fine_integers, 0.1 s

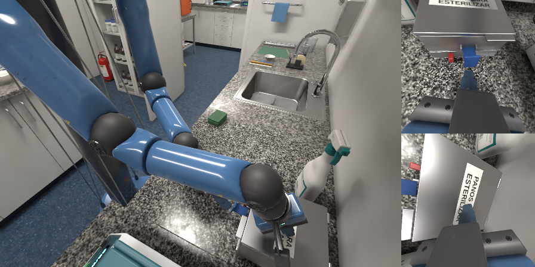R 744 -180 111, 46 21 -86, 78 37 50, 0. L 581 -140 38, 69 -23 -69, -32 -95 0, 0. Base. Camera 614 -431 580, -28 70 -66, 93 38 1
74379,-18037,11090,14914,23569,6328,0,58100,-13991,3814,27434,-4435,11712,0,0,0,0

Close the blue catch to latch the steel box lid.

73795,-18059,9153,14897,23605,6333,0,59282,-14367,4883,27467,-4472,11675,1,6,3,1
